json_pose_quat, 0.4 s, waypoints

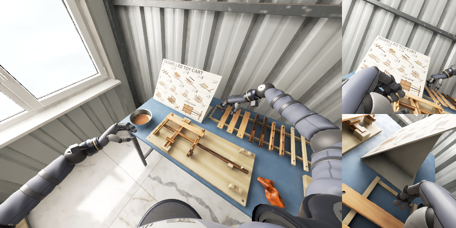R 602 -431 60, 0 1 -100, 67 75 1, 39, tips 15 19 125, 24 74 125, 7 74 125, -10 40 66, -22 39 59. L 441 130 134, -7 -95 -32, -90 19 -38, 20, tips 15 -29 124, 21 -64 126, 4 -64 125, -12 -65 122, -28 -67 110. Base. Camera 130 -9 578, 68 -8 -73, -11 -99 0
{"right": {"position": [0.602, -0.431, 0.060], "rotation": [0.000, 0.357, 0.934, 0.004], "gripper": 0.039, "thumb": [0.015, 0.019, 0.125], "index": [0.024, 0.074, 0.125], "middle": [0.007, 0.074, 0.125], "ring": [-0.010, 0.040, 0.066], "little": [-0.022, 0.039, 0.059]}, "left": {"position": [0.441, 0.130, 0.134], "rotation": [0.337, 0.420, -0.694, 0.478], "gripper": 0.020, "thumb": [0.015, -0.029, 0.124], "index": [0.021, -0.064, 0.126], "middle": [0.004, -0.064, 0.125], "ring": [-0.012, -0.065, 0.122], "little": [-0.028, -0.067, 0.110]}, "base": [0.000, 0.000, 0.000]}

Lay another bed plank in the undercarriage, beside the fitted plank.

{"right": {"position": [0.601, -0.432, 0.040], "rotation": [0.002, 0.358, 0.934, 0.002], "middle": [0.007, 0.073, 0.125], "little": [-0.021, 0.039, 0.059]}, "left": {"position": [0.441, 0.131, 0.134], "thumb": [0.015, -0.029, 0.125], "middle": [0.004, -0.064, 0.126]}, "base": [0.000, 0.000, 0.001]}
